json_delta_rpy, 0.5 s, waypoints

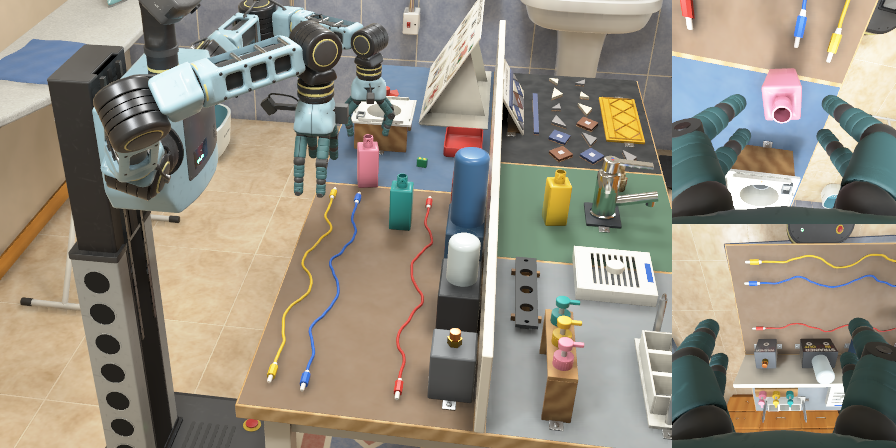R 388 -245 387, 0 0 -100, 0 100 0, 112, tips 19 -66 131, 19 66 131, -19 66 131, -19 -66 131. L 391 401 157, 0 0 -100, -98 -18 0, 67, tips 19 41 131, 19 -41 131, -19 -41 131, -19 41 131. Base. Camera 650 -1605 1136, -14 84 -53, 99 16 0

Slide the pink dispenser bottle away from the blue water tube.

{"right": {"rotation": {"roll": 0.0, "pitch": -0.1, "yaw": 0.0}}, "left": {"position": {"x": 2.7, "y": 5.7, "z": -49.6}, "rotation": {"roll": -0.5, "pitch": -0.2, "yaw": 3.7}, "grip": 0.61, "thumb": {"thumb_x": 0.0, "thumb_y": 0.3, "thumb_z": 0.0}, "index": {"index_x": 0.0, "index_y": -0.9, "index_z": 0.0}, "middle": {"middle_x": 0.0, "middle_y": -0.9, "middle_z": 0.0}, "ring": {"ring_x": 0.0, "ring_y": 0.9, "ring_z": 0.0}}, "base": {"forward": -0.2, "left": 0.1, "turn_left": 0.0}}
